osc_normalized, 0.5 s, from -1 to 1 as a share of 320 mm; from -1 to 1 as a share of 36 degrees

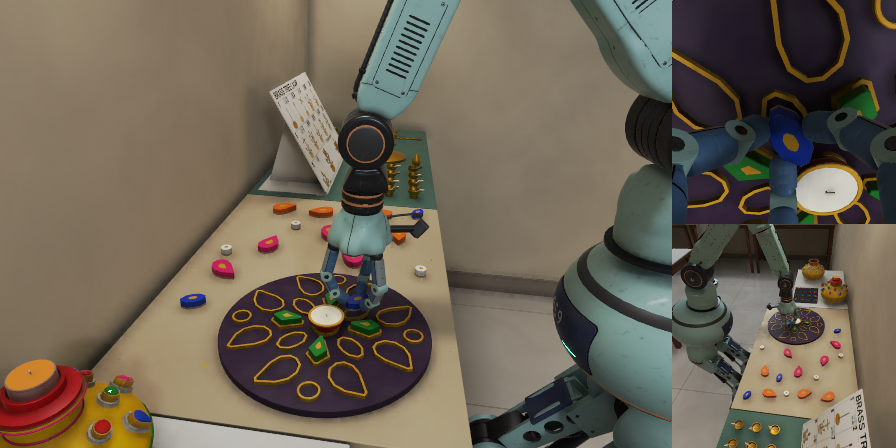R 377 15 807, 0 1 -100, 30 95 1, 22, tips 0 -18 146, 19 10 146, -16 9 146. Base. Camera 350 611 1209, 10 -90 -43, -99 -12 3

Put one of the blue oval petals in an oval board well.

[0.003, -0.006, -0.020, 0.017, 0.080, 0.044, 0.90, 0.000, 0.000, 0.000, -0.002, 0.001, -0.003, 0.004, 0.004, 0.000, 0.000, 0.000, 0.000]
